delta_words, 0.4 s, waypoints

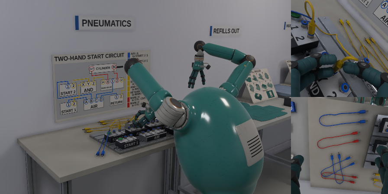R 335 379 1936, 0 100 0, -66 0 -75, 126, tips 0 -75 146, 12 74 147, -12 74 147. L -57 555 1693, -83 52 21, 1 -36 93, 11, tips 0 14 126, 12 -12 129, -12 -17 128. Base. Camera 1489, 0 24 97, 100 -2 0

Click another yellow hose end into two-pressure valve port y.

R right 0 L right 2 away 1 close 3t500499500i500501500m500505499
